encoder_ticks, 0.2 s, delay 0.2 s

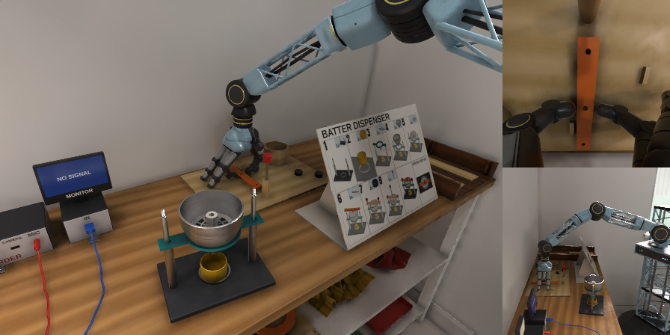R joints 45 72 34 64 -38 54 -64, 813 -401 18, 2 3 -100, 57 82 3, 32, tips 0 -29 158, 30 125 157, 0 26 160, -30 120 161. Torso joints 547. Camera 465 406 520, 32 -82 -47, -93 -37 2
2562,2863,2430,2776,1620,2667,1317,32,0,-29,158,30,125,157,0,26,160,-30,120,161,547

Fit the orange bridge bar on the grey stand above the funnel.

2562,2862,2430,2776,1620,2667,1317,19,0,-24,158,30,124,156,0,18,160,-30,124,157,547
